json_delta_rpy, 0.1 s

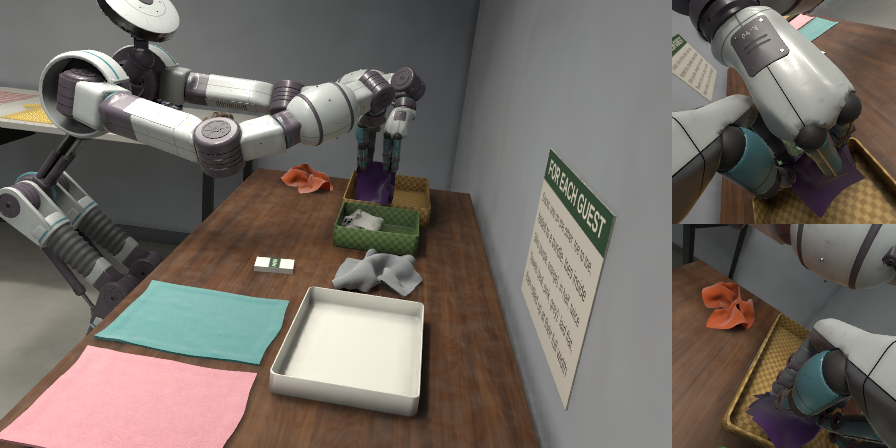R 867 -22 966, 0 -1 -100, 0 100 -1, 0, tips 18 45 154, 30 60 154, 6 65 154. L 946 -25 966, 0 1 -100, 0 100 1, 0, tips 21 -44 153, 30 -64 155, 6 -62 154. Base. Camera 1016 -1830 1402, -11 94 -33, 98 15 9

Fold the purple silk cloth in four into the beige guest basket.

{"right": {"position": {"x": 0.0, "y": -1.8, "z": -4.6}}, "left": {"position": {"x": 0.1, "y": -1.2, "z": -4.7}}}
